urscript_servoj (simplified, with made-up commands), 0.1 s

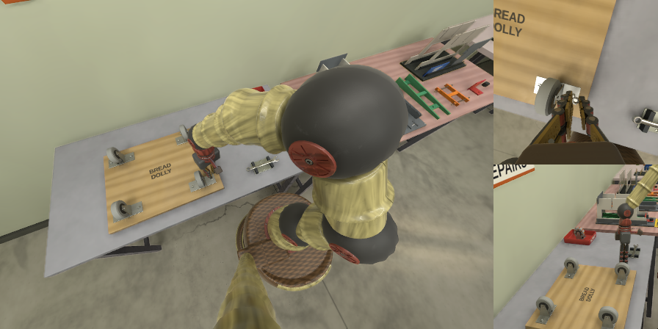R joints -34 -12 38 113 7 37 6, 359 247 97, 1 9 -100, 39 -92 -8, 12. Torso joints 239. Camera 31 175 800, 41 -13 -90, -29 -96 0
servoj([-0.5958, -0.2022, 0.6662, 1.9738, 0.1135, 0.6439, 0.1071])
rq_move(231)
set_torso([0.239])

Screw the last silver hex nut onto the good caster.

servoj([-0.6182, -0.2043, 0.6693, 1.9822, 0.1190, 0.6426, 0.1238])
rq_move(255)
